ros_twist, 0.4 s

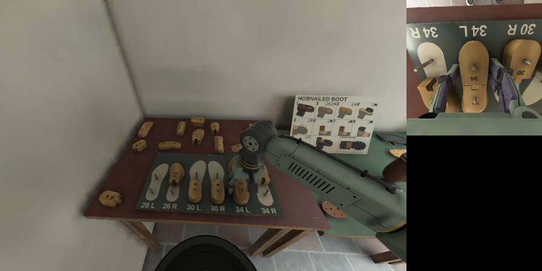R 508 -124 875, 0 0 -100, 4 100 0, 61. Base. Camera 240 3 1352, 76 3 -65, 4 -100 0

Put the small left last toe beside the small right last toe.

twist: {linear: {x: 0.054, y: 0.012, z: 0.100}, angular: {x: 0.00, y: 0.00, z: 0.04}}
gripper: {position: 0.064}
cmd_vel: {linear: {x: 0.000, y: 0.000}, angular: {z: 0.000}}
